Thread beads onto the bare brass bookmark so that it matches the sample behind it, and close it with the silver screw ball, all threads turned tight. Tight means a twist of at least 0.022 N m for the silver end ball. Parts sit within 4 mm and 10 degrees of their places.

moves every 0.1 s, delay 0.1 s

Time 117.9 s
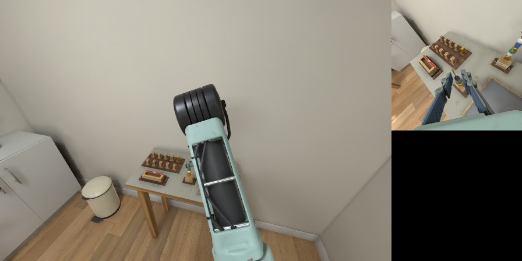C532 R491652407452570553575500567027e503533322

R532505476500501500500
R540517477499502500500
R544524479499502500500
R544526480499502500500
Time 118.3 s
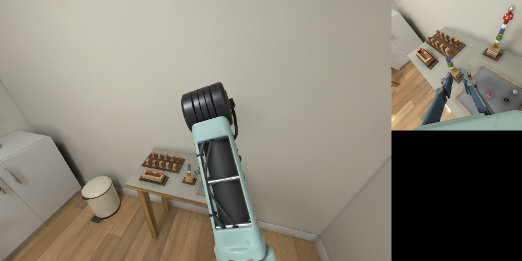C532 R509657396454570554576500565027e509534325

R544526480499503500500
R543526481500503499500
R543527481500502499500e520525524
R541525481499502500500e521526522
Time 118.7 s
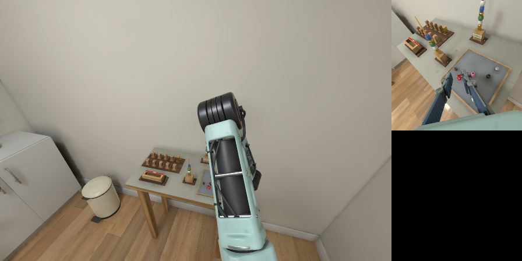C532 R528669387457571556579500562027e518543335

R532519486499502500500
R522513490
R511507495500501499500
R504503498
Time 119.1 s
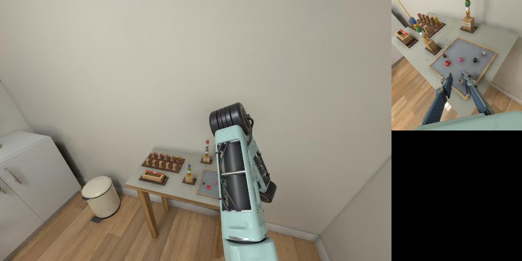C532 R539675383457571556580500560027e524549340

hold
R500500500
hold
hold
R500500500
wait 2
R500505501
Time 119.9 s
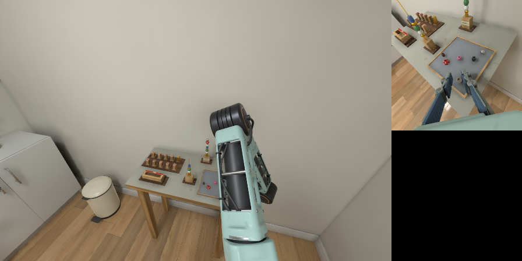C532 R539675383458571557580500560027e524550340

R500511502
R500513502
R500511501
R500508500
